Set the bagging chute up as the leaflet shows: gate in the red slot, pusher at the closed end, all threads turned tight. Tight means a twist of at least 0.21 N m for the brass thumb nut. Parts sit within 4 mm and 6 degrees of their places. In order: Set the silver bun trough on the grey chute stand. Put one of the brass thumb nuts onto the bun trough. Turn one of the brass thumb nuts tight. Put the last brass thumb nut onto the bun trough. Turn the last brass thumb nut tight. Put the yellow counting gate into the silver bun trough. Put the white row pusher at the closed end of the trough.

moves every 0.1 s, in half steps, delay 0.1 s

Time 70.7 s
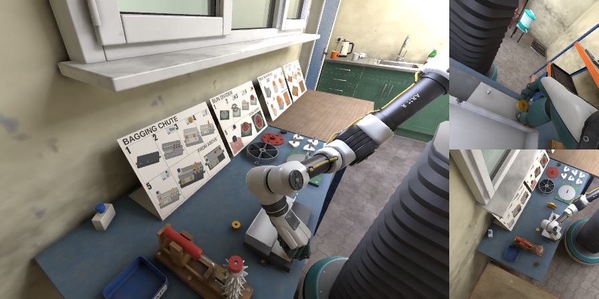C533 R548638328500600500577500437023t515529624i524566626m507568626r490541566l478539559e598581374

R502498501499542502500t504534484i498481493m499481491
R503498502499582502500t504532485m499483492r500500497l501500497
R503496502499604502500t503532485i497481493m499482492r500500497
R504496500500610500500t503529487i496483494m500483493l501501498
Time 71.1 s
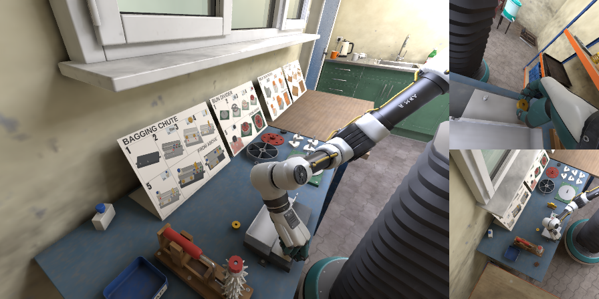C533 R548638328500600501546501411018t515533623i525565625m505566625r490540562l479539556e605584389

R503496499500606500500t504527489m501484494r500500497l500500498
R503496499499604502500t504524490i497485495m500485494l500500498
R503496499499604502500t504522492i497486496m500486495r500501497l500500498
R503496499499604502500t503520493i497487496m500488495l500501498
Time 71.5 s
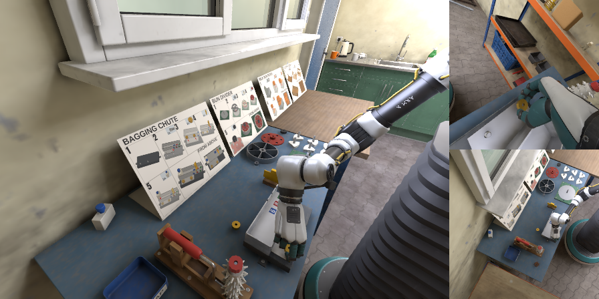C533 R549638328501600501481501402018t515532623i525565625m506566625r490540559l479540554e616588397

R501496498501602503500t503517494i497488496m500489496r500501498
R501498498502602501500t502516494i498489496r500501498l500501499
R500496500502592501500t501511497i498492498m500493498l500501499
R502496501503558502500t501513496i498491497m500492497r499501499
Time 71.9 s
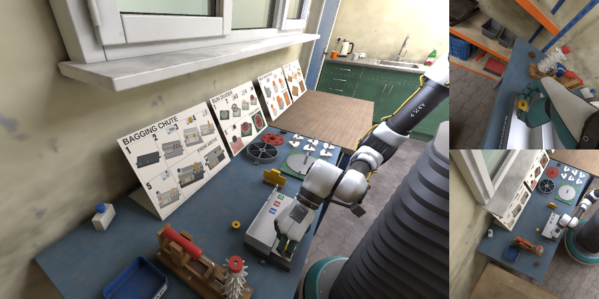C533 R549638328501600499415501448019t516531623i524565625m506566625r490542556l478541551e635596385

Rt501515495i498490497m500491497r499501499
Rt501517495i498489497
R501496503t501520493i498487496m499489496r500501500
Rt501516495i498490497m499492497
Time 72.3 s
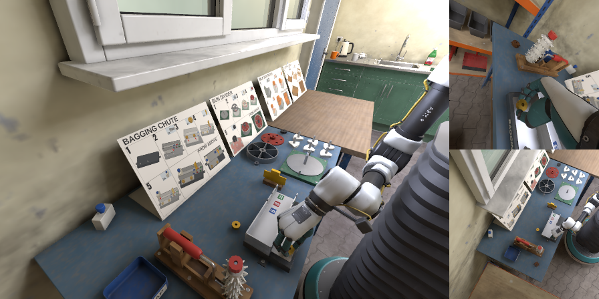C533 R549638328501600500407501463020t516531624i524565625m507566625r490543556l478541551e637596382

R499496502500492500500t500505499i499497499m500498499
R499496502500476500500t500498500i500501500m501502500r500499500
R499496502500444500500t500497500i500504500m501504500
R499498502500414500500t499494500i500505500m500506500
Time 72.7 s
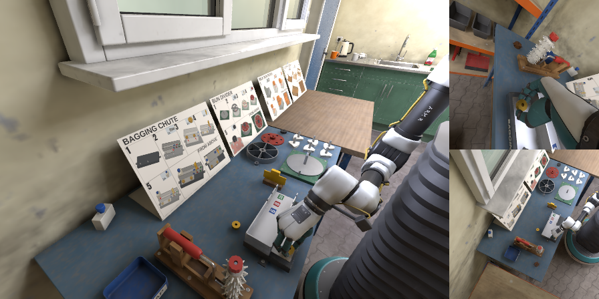C533 R549638328501600500410501457022t517530624i525566625m506567625r490543556l478542551e636596384

R500498500500400500500t499493500i499505500m500505500r500500503l500499501
R501496498500396500500t499495500m500502500r500499504l501498505
R502494497498396499500i499501500r500499507l500499504
R502494497498394499500l500499503
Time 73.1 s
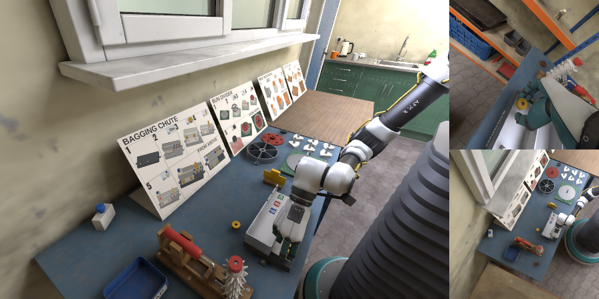C533 R549638329500600502455502411035t516523624i524572625m507572625r490542559l478540553e622591396

R502494497498392499500r500499505l500500502
R499494497497388498500r500500502
R499494497497388498500r500500502l501500502
R501494498498388499500r500500501
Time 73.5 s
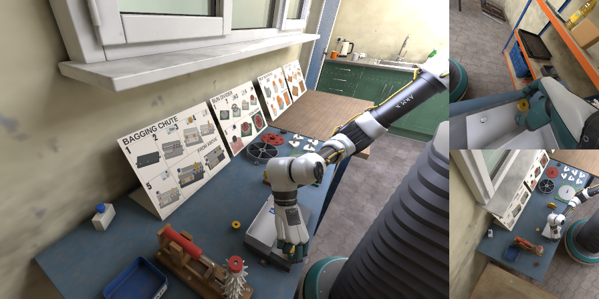C533 R548638328499600502530502405035t515522624i524572625m507572625r490540565l478540556e606585390

R502492497498414499500l500500502
R499492497498458499500t498497501l500500502
Rt498496501
R501494503t497495501
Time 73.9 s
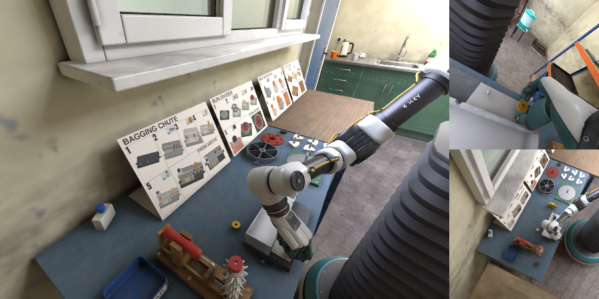C533 R548638328499600500577501437033t517525624i524572625m507572625r490540566l478539559e598581374

hold
Rt498498500i500499500m500499500
R500496500498500499500t500505500i500495500m500495500
R498496499498504499500
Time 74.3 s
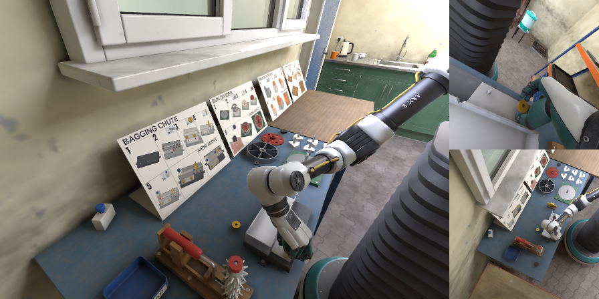C533 R549638328499600500577501437033t515524624i524572625m507572625r490540566l478539559e598581374

Rt500505500i500495500m500495500
R503496499500498500500t500503500i500495500m499500500
Rt500501500i500499500m499499500
R502496501500502500500t502516495i499493498m499491497r500500498l500500499
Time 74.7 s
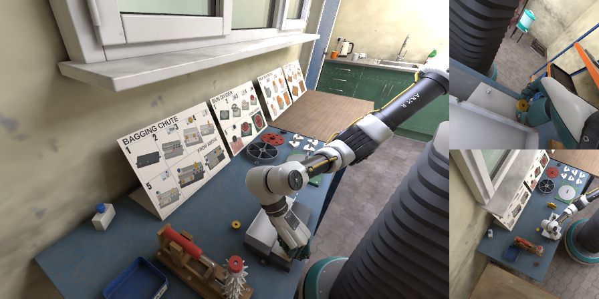C533 R548638328500600500577500436023t515529625i524567626m507568626r490540566l478539559e598581374

R502496501499534502500t503526490i498488496m500486495r500500497l501500497
R502498501499576502500t502519493i499491497m500490496r500500497
R503496502499602502500t502519493i498490497m500490496r500500497l501501497
R504496500500606500500t502521492i498488496m499489495r500500497
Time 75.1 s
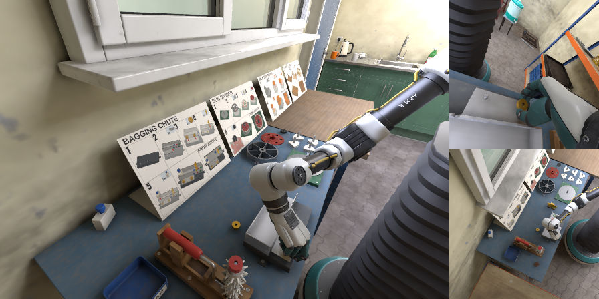C533 R548638328499600500558501418019t515532624i524566625m506567625r490540563l479539557e601583383

R503496499500606500500t503525490i498486495m499486494r500500497l500500498
R503496499499604502500t503526489i498485495r500500497l500500498
R501496498499602502500t503527488m500486494l500500498
R501496498499604502500t503525490i498486496m500487495r500501497l500501498
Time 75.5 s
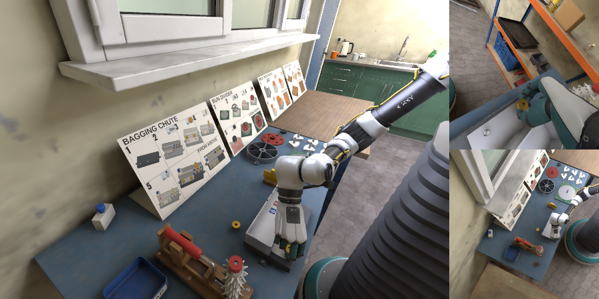C533 R549638328501600501476501403019t515533623i524566625m505567625r490540559l479540554e619589398

R501496498501604503500t502519493i498489497m500489496l500501498
R501496498501604503500t501517494i498490497m500491497
R498496499502596501500t501515495i498491497r500501499l500501499
R498496499502564501500m500492497
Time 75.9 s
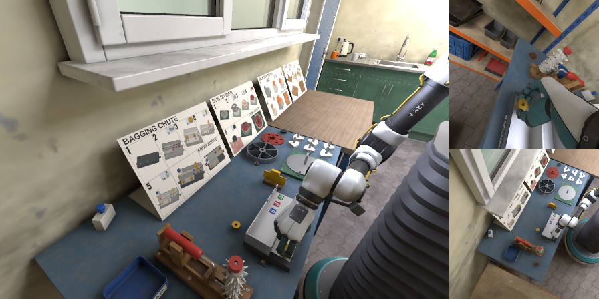C533 R549638328501600499421500439019t516532624i524566625m506567625r490541557l478541552e632595390

Rt500515495r499501499
Ri498492498r499501499
R499494502502500501500t501520493i498490498m500491497
Rt502524491i498488497m500489496r500501500
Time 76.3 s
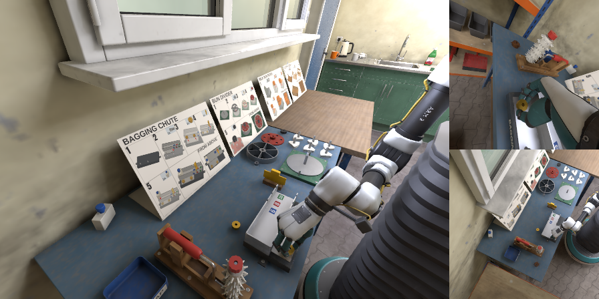C533 R549638328501600500407500463020t515531624i524566625m506566625r490542556l478542551e637596383

Rt501521493i498489497m500491497
R499496502502492501500t500508498i499496499m500497499
R497496501502480501500t500499500i500501500m500501500r500499500
R497496501502450501500t500497500i500503500m500503500
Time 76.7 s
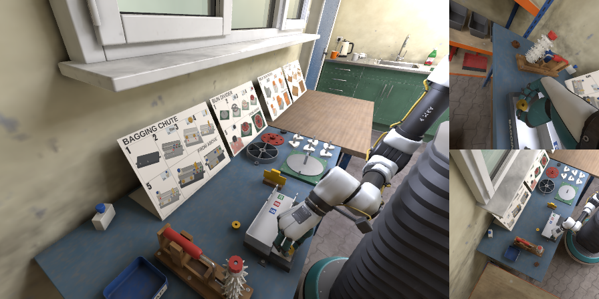C533 R549638328500600500408500462020t516531624i524566625m506566625r490543556l478542551e637596383

R499496502500420500500t499496500i500505500m500505500
R500498500500402500500t499493500i500506500m500506500r500499504l500500502
R503498499500398500500t499494500i500503500m500503500l501498505
R503496499499396497500t499496500r500499507l501497504
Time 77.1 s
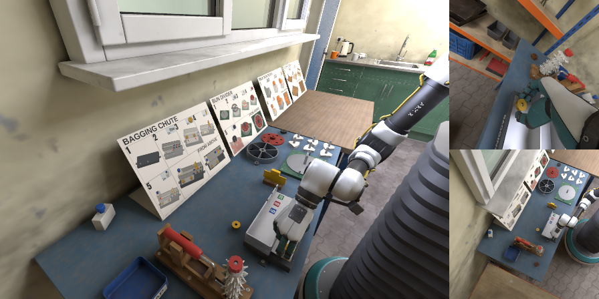C533 R548638328500600501437501422031t516525624i524571625m506571625r490541557l478542552e627593393

R501496498499394497500l500498504
R501494498498394499500r500500504l500500503
R501494498498390499500r500500502
R501494498498388499500r500500502l501500502
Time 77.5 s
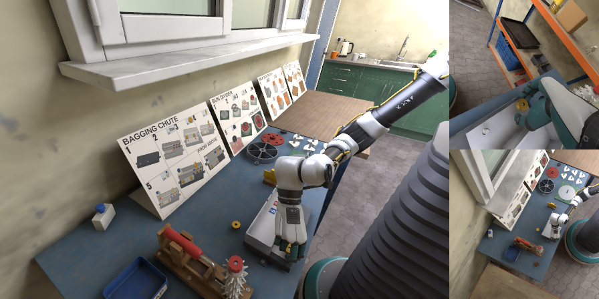C533 R548638328499600502516502401035t515521624i524572625m506572625r490540564l478540558e607585391

R501494498498386499500
R502494497497406496500
R501492498499448497500
hold
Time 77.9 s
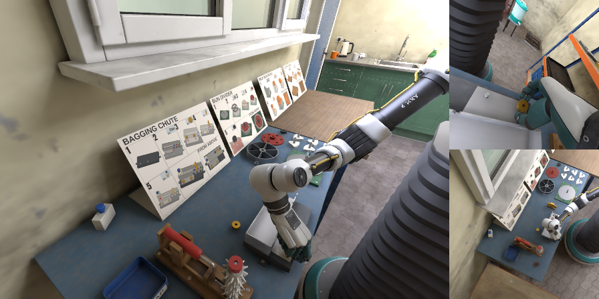C533 R548638328499600500573501432032t516524624i524572625m506572625r490540566l479539559e599582376

Rt498496500
R501496503
R501496503498500499500t499503500i500495500m500496500
R499496502498504499500
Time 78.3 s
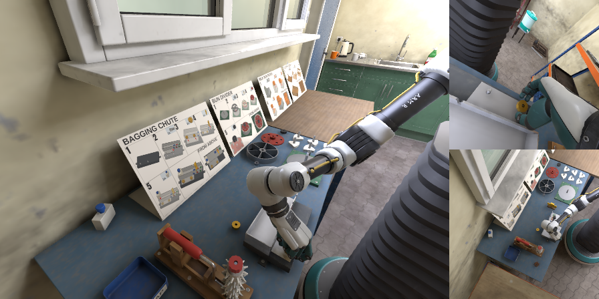C533 R548638328500600500578501437032t515525624i524572625m506572625r490540566l479539559e598581374

Rt500503500i500495500m500496500
R502498501500498500500t500503500i500495500m500496500
Ri500499500m501500500
R504498500500502500500i499497499m500498499
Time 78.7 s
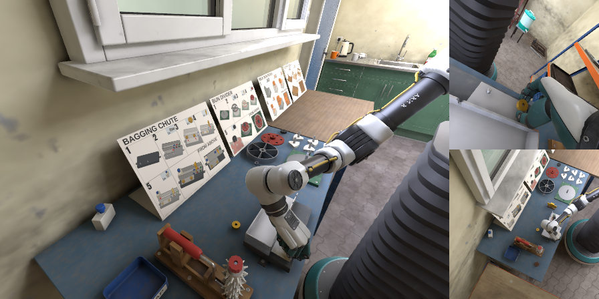C533 R548638328500600500577500436023t515529624i524566626m506568625r490540566l479539559e598581374

R502498501499526502500t502515495i498490497m500492497r500500498l500500499
R502498501499566502500t504530488i498483495m499484494r500500497l500500497
R503496502500598500500t505536482i497480492m499482492r500500497
R503496502500608500500t505534483r500500497l501500497
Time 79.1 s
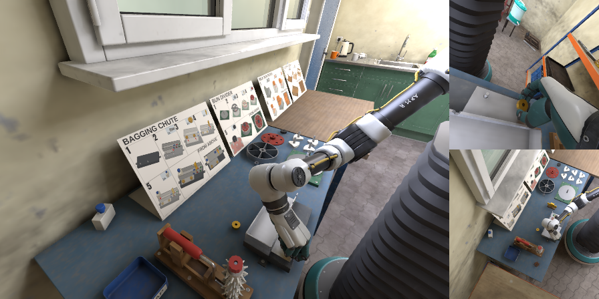C533 R548638328500600501553501415019t515532623i524565625m506566624r490540564l479539557e603584387

R503496499499606502500t504533485i497480493m500482493r500500497
R503496499499606502500t504530486r500500497l501501498
R503496499499604502500t504529488i497481494m500484494r500500497l500500498
R503496499499602502500t504525490i496485495m500486495l500500498
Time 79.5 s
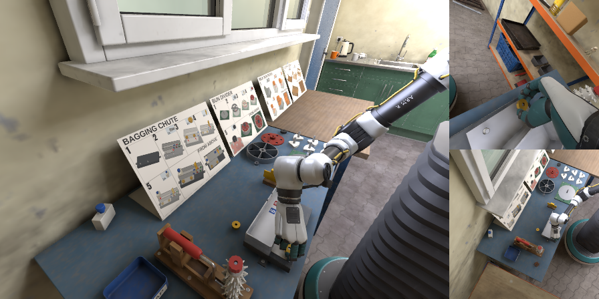C533 R549638328500600501488501401018t514533623i526565625m506566625r490540561l479540555e614587397

R501496498501602503500t503519493i496488496m500489496r500501497l500500498
R500496500502604501500t502516495i497489497m500490497l500501498
R500496500502600501500t501514495i498490497m500492497
R500496500502572501500t501514496r499501499l500501499
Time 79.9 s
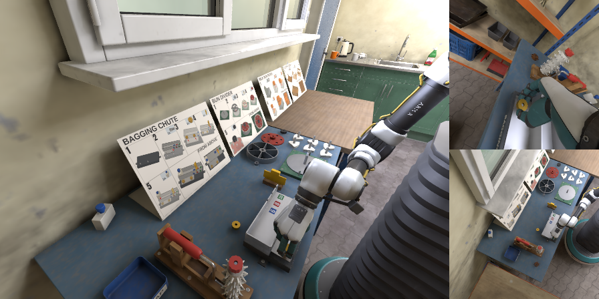C533 R549638328501600500424501435019t516532624i524566626m506566625r490541557l479540552e631594391

R500496500503532504500t500515495l500501499
Rt501519493i498488496m499490496r500501499
R501496503502500501500t501521492r500502499
Rt501522492i497487496m499490496
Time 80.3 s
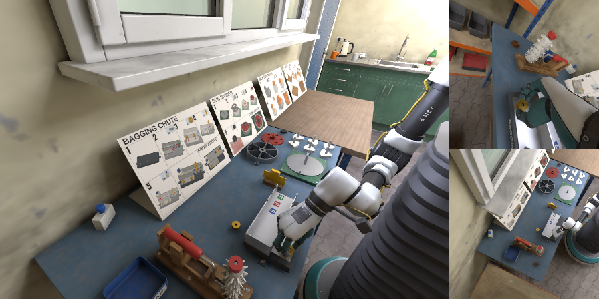C533 R549638328500600500407500464019t516531624i525565625m506566625r490542556l478541551e637596382

Rt501520493i497488496
R499496502502494501500t500509498i499495499m500496499r500499500
R499496502502486501500t500499500i501500500m500501500
R499496502500458500500t500498500i501503500m500503500
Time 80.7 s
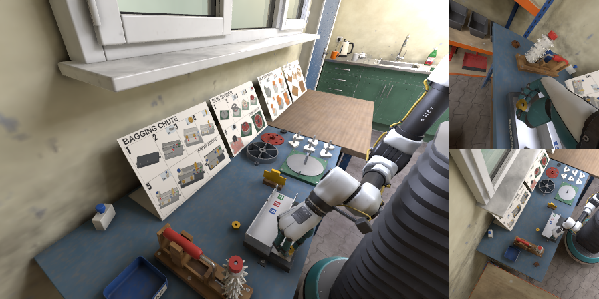C533 R549638328500600500407500462020t516531624i524565625m506565625r490543556l478542551e637596382

R499498502500424500500t499496500i500504500m500505500
R500498500500404500500t499493500i499506500m500506500r500499502l500500502
R501496498500398500500m500503500r500499506l500499503
R502494497498396499500r500499505l501498506
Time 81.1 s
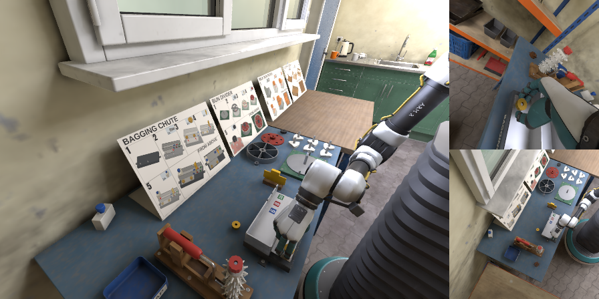C533 R548638328500600501434501425030t516526624i525570626m506571625r490542556l478542551e628593393

R501494498498394499500i499500499l500499503
R501494498498392499500r500500502l501498503
R501494498498392499500i500499500r500500502l501499503
R499494497498388499500r500500502
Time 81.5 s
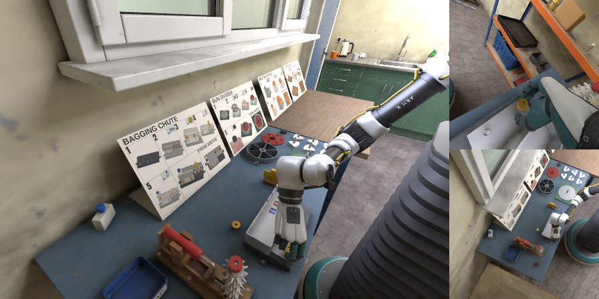C533 R548639329499600502503502400035t515522624i524572625m506572625r490541562l478539556e612586395

R500494496499388497500r500500502
R502492497499402497500r500500502l500500501
R501492498497440498500t497497500l500500501
R500494500498478499500t497496501r500500501
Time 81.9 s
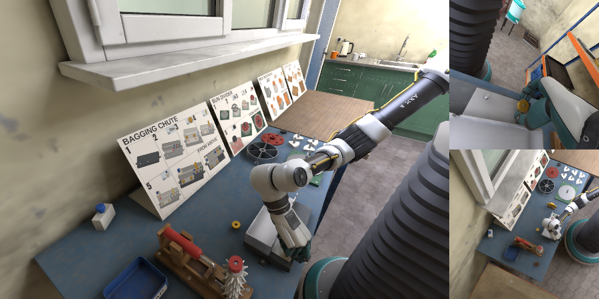C533 R549638328499600501572501430032t517525624i524571625m506572625r490541565l479539559e599582377

Rt497495501
hold
R500496500498500499500t499503500i500495500m501496500
R498496499498504499500t500505500
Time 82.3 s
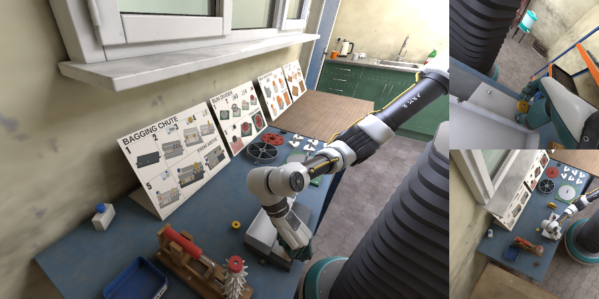C533 R549638328499600500578501437032t515525624i524571625m506572625r490541565l479539559e598581374

Ri500495500m500496500
R500496500500500500500t500504500i500495500m499500500
R502496501499496502500t500506498i499497499m500497499
R503496499499500502500t502522492i498489496m500489496r500500498l500501498
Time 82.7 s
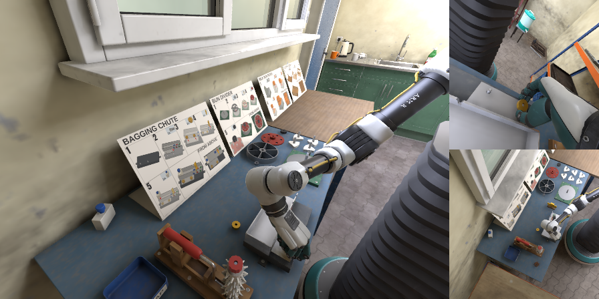C533 R548638328500600500576500436023t515529624i524567626m506569625r490541565l479539559e598581374

R503496499500518500500t504534484i497481493m499482493r500500497l501500497
R502496501500558500500t504534483m499482492l501500497
R502496501500592500500t503528488i497484495m500485494r500500497l501501497
R504494500499606502500t503526489r500500497l501500497
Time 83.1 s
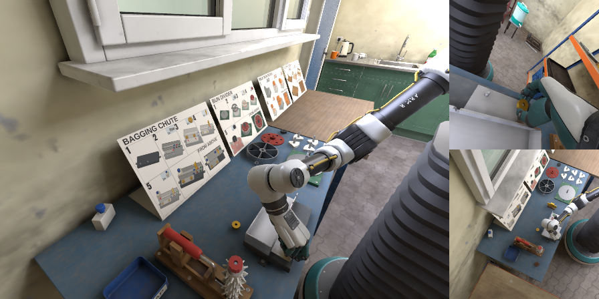C533 R548638328500600501556501417018t515533623i525565625m506567625r490541563l479539556e603583385

R503496499499608502500t503528488i497483494l500500498
R503496499499606502500r500500497l500500498
R501496498499602502500t503525490i498485495m499487495l500501498
R501496498501602503500t502522491i497487496r500501497
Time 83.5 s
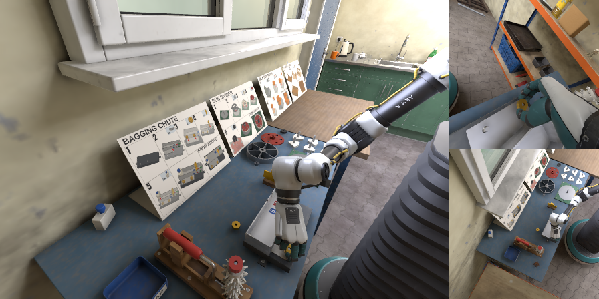C533 R549638328500600501492501400019t515533623i525565625m507567625r490541559l479539554e613587397

R501496498501602503500t502519493i497488497m499489496l500501498
R501496498502604501500t500513496i498492498m500493498
R498496499502604501500t500513496r499501499l500501499
R498496499502580501500t500513496
